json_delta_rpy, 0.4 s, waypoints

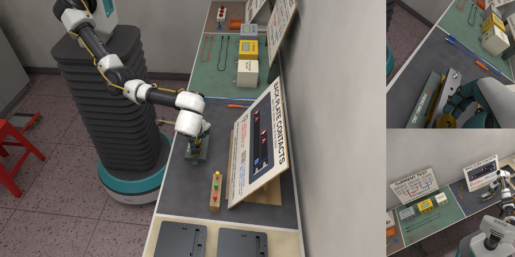R 487 -438 93, -1 0 -100, 11 99 0, 32, tips 15 23 124, 23 70 125, 6 70 125, -10 40 66, -21 39 59. Base. Camera 624 -1134 877, -14 69 -71, 99 15 -5

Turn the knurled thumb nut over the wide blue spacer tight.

{"arm": {"position": {"x": 0.0, "y": 1.0, "z": -1.4}, "rotation": {"roll": -0.3, "pitch": -0.2, "yaw": -11.8}, "grip": 0.23, "thumb": {"thumb_x": 0.0, "thumb_y": 5.0, "thumb_z": 0.0}, "index": {"index_x": 0.0, "index_y": -4.0, "index_z": 0.0}, "middle": {"middle_x": 0.0, "middle_y": -5.0, "middle_z": 0.0}, "ring": {"ring_x": 0.0, "ring_y": 0.0, "ring_z": 0.1}, "little": {"little_x": -0.4, "little_y": -0.1, "little_z": -0.5}}}
